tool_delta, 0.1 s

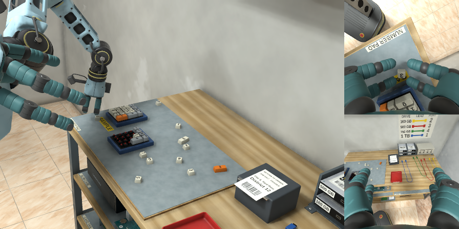R -145 241 504, 78 48 41, 46 1 -89, 112, tips 19 -66 131, 19 66 131, -19 66 131, -19 -66 131. L -244 673 1227, -19 98 -1, -7 0 100, 16, tips 19 16 109, 19 -16 109, -19 -16 109, -19 16 109. Base. Camera 705, 2 48 88, 100 -5 0

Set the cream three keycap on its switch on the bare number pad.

R500500500 L498500505500500500501t500500500i500500500m500500500r500501500 B500500500
